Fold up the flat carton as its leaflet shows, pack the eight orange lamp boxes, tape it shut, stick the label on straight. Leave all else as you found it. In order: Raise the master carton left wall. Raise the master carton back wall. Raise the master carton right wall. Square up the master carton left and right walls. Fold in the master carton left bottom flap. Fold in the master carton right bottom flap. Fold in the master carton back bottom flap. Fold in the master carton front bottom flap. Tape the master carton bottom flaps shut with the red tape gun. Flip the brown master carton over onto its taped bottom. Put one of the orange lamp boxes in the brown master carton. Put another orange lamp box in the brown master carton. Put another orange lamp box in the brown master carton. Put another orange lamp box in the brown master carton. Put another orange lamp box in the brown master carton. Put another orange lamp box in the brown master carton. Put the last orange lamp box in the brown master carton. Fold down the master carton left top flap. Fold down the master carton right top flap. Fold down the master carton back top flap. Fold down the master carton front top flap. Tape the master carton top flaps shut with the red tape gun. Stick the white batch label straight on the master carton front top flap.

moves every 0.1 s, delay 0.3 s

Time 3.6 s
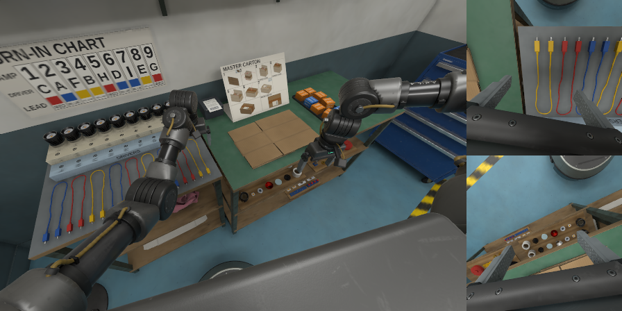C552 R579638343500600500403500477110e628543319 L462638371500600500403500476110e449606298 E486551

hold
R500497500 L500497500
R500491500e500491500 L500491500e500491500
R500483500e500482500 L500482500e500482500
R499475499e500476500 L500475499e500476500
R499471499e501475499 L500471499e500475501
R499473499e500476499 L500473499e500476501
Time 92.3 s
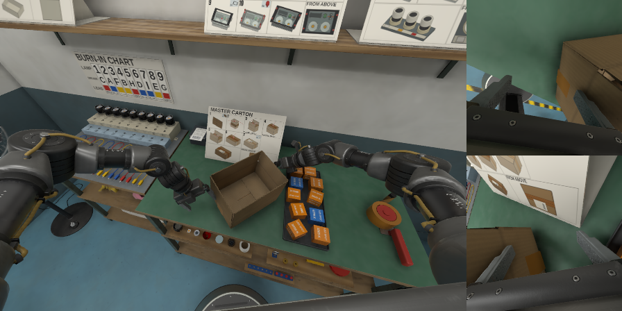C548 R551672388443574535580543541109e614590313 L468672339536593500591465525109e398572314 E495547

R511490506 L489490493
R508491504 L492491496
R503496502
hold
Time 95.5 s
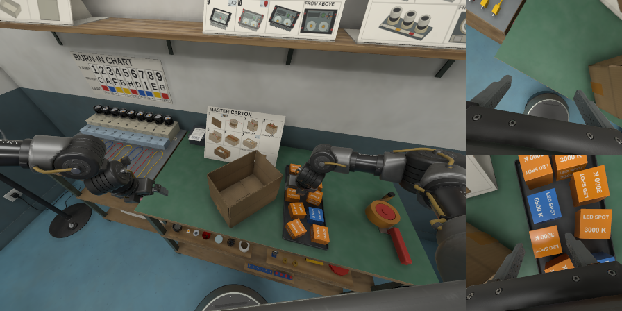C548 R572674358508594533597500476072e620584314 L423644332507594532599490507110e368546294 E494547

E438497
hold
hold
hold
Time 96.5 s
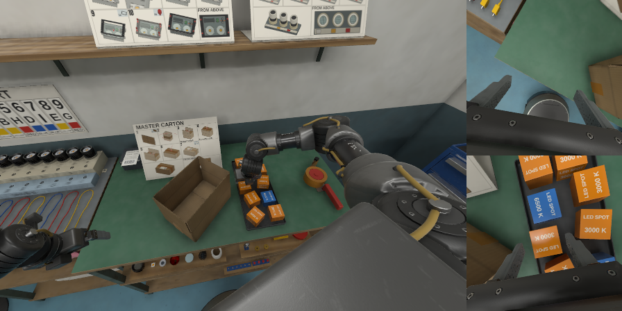C546 R516674376495594534599500517072e577584353 L389645293494594532588490546110e354547236 E471545

R501525501500500501476
R500515500
R500506499500500500500
hold
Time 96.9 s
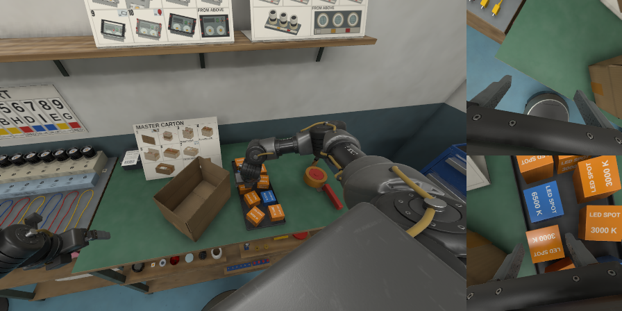C546 R516681376495594534599500517072e576589352 L389645293494594532588490546110e354547236 E471545

R500498500
R500484500
R499466500500499500500
R497446499499493500500
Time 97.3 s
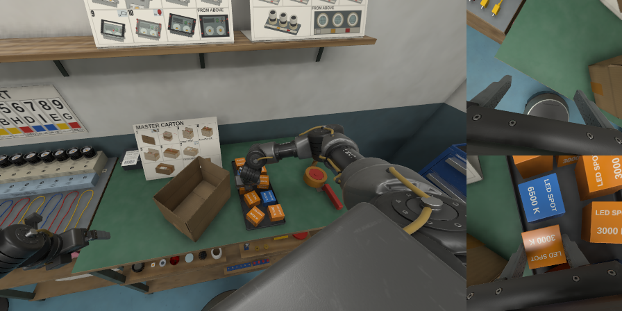C546 R516686376494594534599500516057e576591351 L389644293494594532588490546110e353547236 E471545

R494433498498485499500e510458511
R490425498498478499500
R484423497498475499500e504447510
R468429494499474499500e485445511
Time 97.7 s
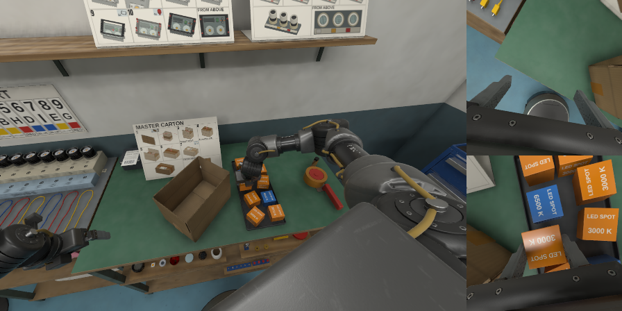C546 R515674375493594533598500520057e578585353 L389645293494595532588490546110e353547236 E471545

R450441491500473500500e468451511
R432462488500473500500e450469510
R423483486500474500500e441487508
R425494487501477501500e442496504
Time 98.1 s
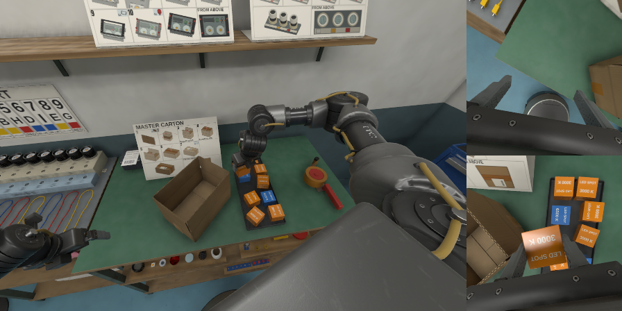C546 R508645374484595528586500550057e578564357 L389645293494595532588490546110e353547236 E471545

R433498488502482502500
R449499491501490502500
R464499493
R481499496
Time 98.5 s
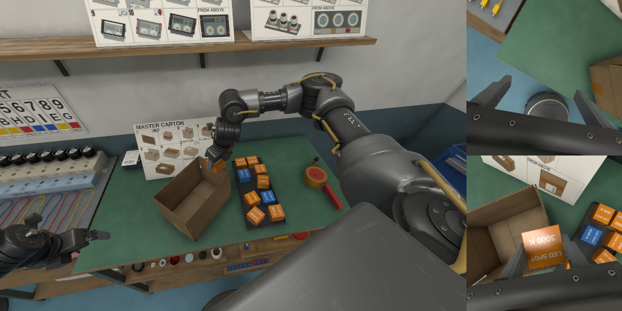C546 R480635369475595520563500578057e557556360 L390645293494594532588490546110e354547236 E471545

hold
hold
hold
hold
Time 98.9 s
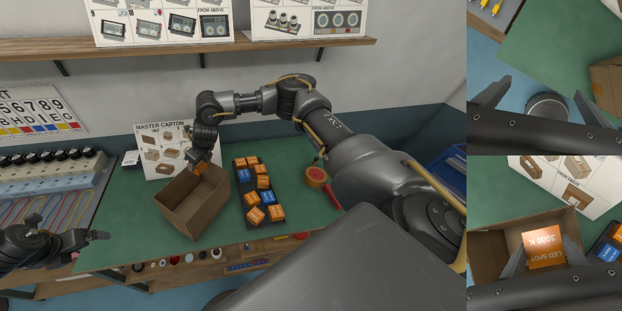C546 R463635367472594519556500583057e542557360 L390645293494594532588490546110e354547236 E471545

hold
R501500500
hold
hold
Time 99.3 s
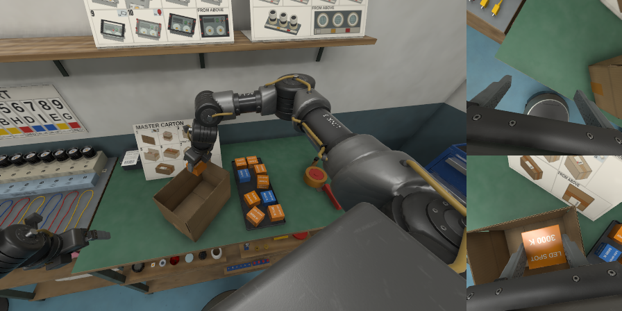C546 R463635366471594519556501583057e542557359 L389645293494594532588490546110e353547236 E471545

hold
R500516500501499500500
R499535500
R499552499
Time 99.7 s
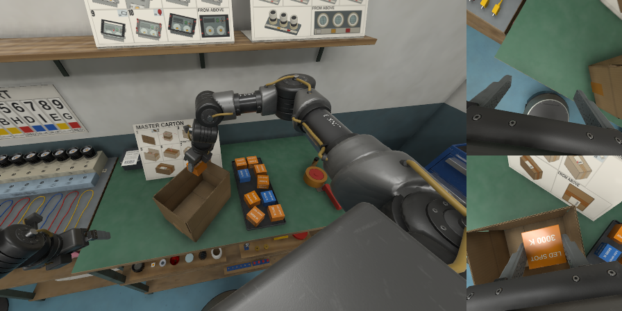C546 R464635367471594519556501583057e543557359 L390645293494594532588490546110e354547236 E471545

R499559500500500500500
R500564500
R500565500
R500559500
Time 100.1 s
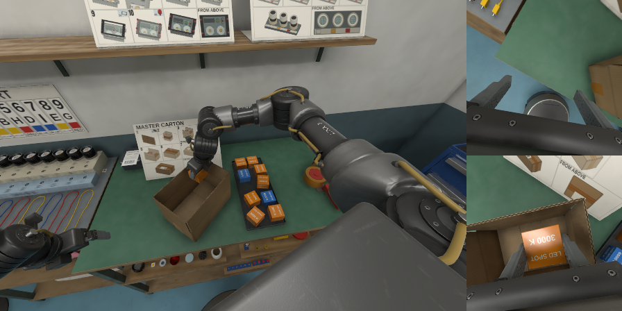C546 R463650367472594519555500583057e542565359 L390645293494594532588490546110e354547236 E471545

R501553500
R501540500
R501529500500500500515e494516493
R499514500e496505497
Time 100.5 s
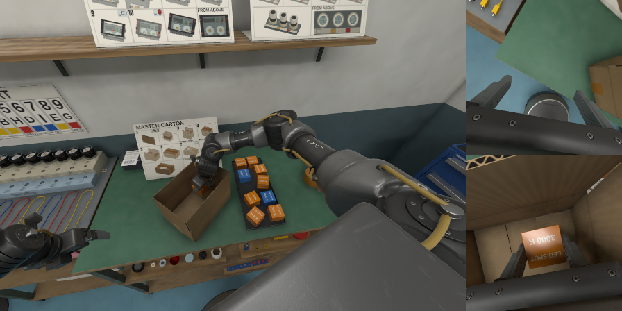C546 R463675367472594519555500583057e539581355 L389645293494594532588490546110e354547236 E471545

hold
hold
hold
hold
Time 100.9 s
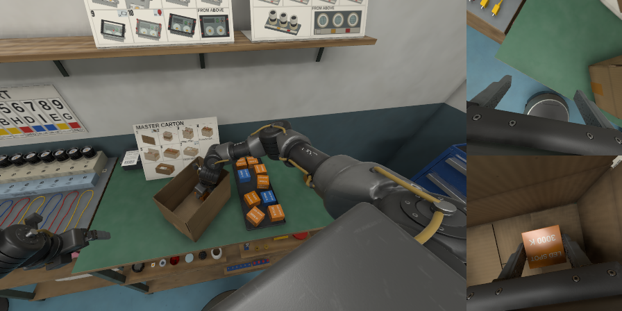C546 R463686367472594519555500583068e537589352 L389645293494594532588490546110e354547236 E471545

R501484500
R500465500
R499446500
R500437499
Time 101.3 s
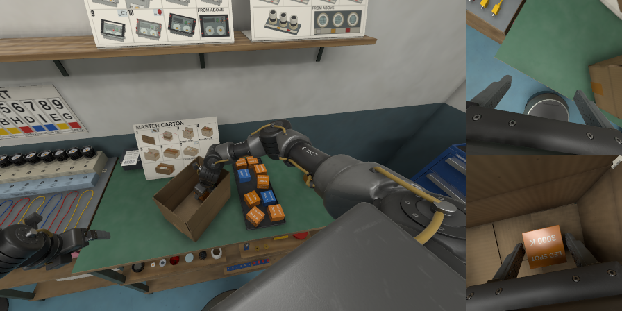C546 R463685367472594519555500583072e537588353 L389645293494594532588490546110e354547236 E471545

R500428500500500500500
R502425501
R510427504500502500500
R522435510499506499500e519454506
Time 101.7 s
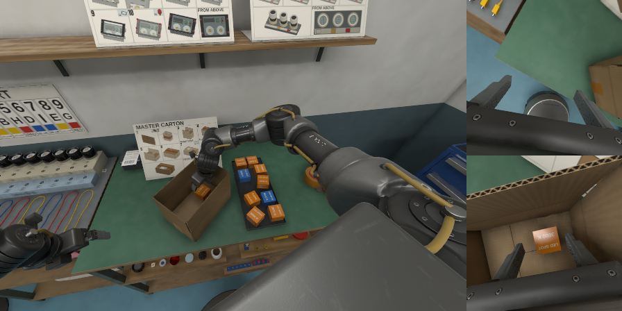C546 R463667367471594519555500583072e540577356 L389645293494594532588490546110e354547236 E471545

R542459519498512499500
R559485528498517498500
R570505533498520498500
R570513534499521499500
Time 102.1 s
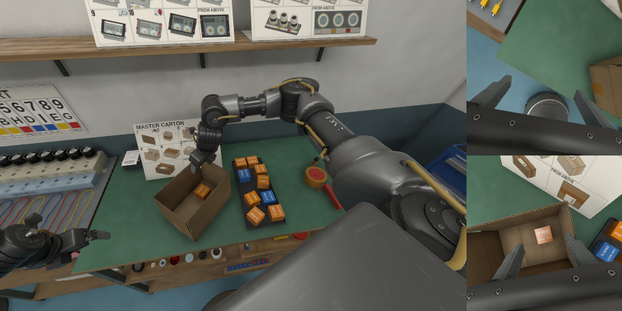C546 R469635369472594521559500580072e546559360 L390645293494594532588490546110e354547236 E471545

R568522533500521500500
R564528531500521500500
R562535529500521499500e538516491
R560539528501521500500e533516490
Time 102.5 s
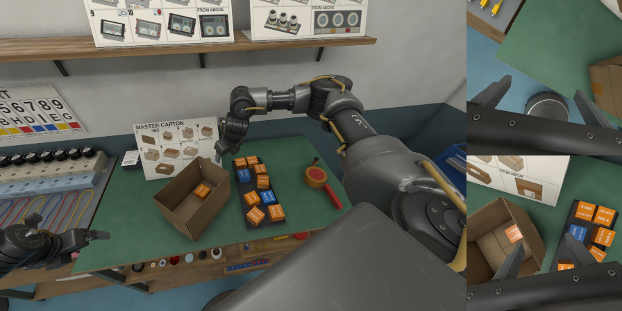C546 R496637382480595525579500561072e566557360 L389644293494595532588490546110e353547236 E471545

R560542529502520500500
R557542527502519501500
R548541523502515501500
R535540517501510500500
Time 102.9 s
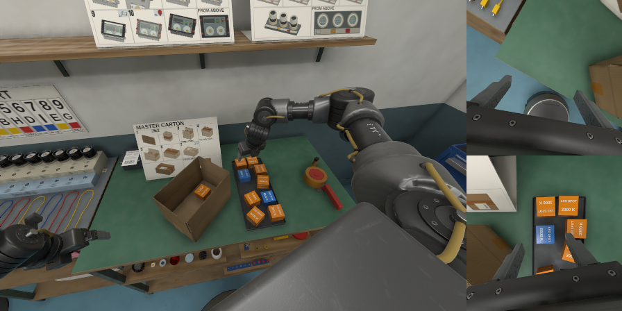C546 R521652394489595530594500535072e582564356 L390645293494594532588490546110e354547236 E471545

R518536509501505500500
R505530503
R499517500
R499506499
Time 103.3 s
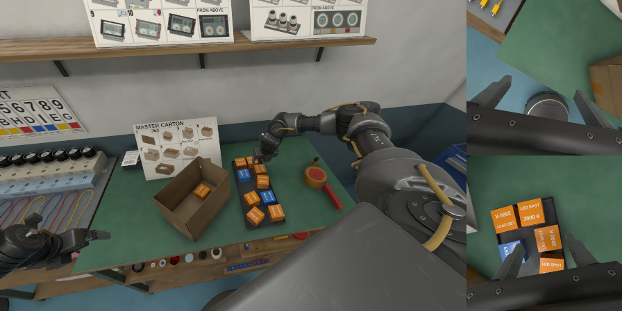C546 R539669403494594533599500517072e590572352 L389645293494594532588490546110e353547236 E471545

hold
hold
hold
R499513500
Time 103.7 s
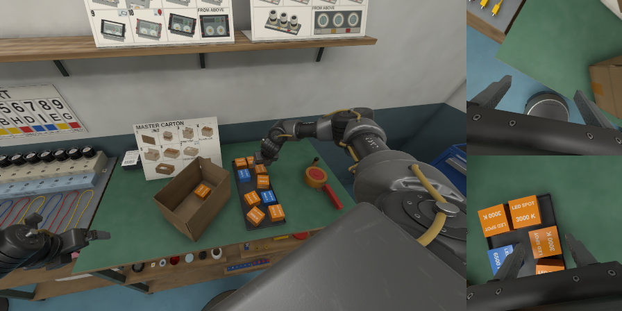C546 R539675403494594534599500516072e589577352 L390645293494594532588490546110e354547236 E471545

R498526501
R499531500
R499525500500500500476
R500514499
